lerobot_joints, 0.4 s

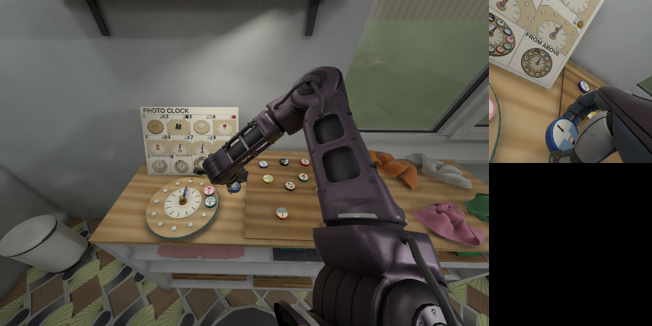R joints 117 33 -140 118 66 -77 141, 474 -204 96, 0 0 -100, 59 -81 0, 39, tips 13 11 104, 21 63 105, 5 63 105, -8 35 47, -18 35 43. Torso joints 607. Base. Camera 124 -46 555, 64 -37 -67, -50 -87 0
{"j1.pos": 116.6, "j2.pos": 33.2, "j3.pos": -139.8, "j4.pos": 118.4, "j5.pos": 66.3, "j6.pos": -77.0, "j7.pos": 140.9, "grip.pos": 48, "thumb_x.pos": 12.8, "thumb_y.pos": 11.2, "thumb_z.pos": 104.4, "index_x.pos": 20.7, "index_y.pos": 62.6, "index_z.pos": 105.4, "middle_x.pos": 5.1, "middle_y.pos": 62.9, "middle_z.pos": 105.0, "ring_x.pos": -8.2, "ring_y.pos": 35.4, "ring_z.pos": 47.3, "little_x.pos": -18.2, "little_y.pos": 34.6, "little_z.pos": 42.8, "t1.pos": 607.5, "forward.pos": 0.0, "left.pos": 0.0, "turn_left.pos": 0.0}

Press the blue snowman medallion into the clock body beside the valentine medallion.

{"j1.pos": 116.6, "j2.pos": 32.9, "j3.pos": -139.7, "j4.pos": 118.4, "j5.pos": 66.4, "j6.pos": -77.1, "j7.pos": 141.0, "grip.pos": 30, "thumb_x.pos": 14.6, "thumb_y.pos": 33.4, "thumb_z.pos": 100.3, "index_x.pos": 19.1, "index_y.pos": 51.4, "index_z.pos": 103.3, "middle_x.pos": 5.1, "middle_y.pos": 52.9, "middle_z.pos": 102.0, "ring_x.pos": -8.3, "ring_y.pos": 34.7, "ring_z.pos": 47.9, "little_x.pos": -17.8, "little_y.pos": 34.2, "little_z.pos": 43.6, "t1.pos": 607.5, "forward.pos": 1.2, "left.pos": -31.5, "turn_left.pos": 5.6}
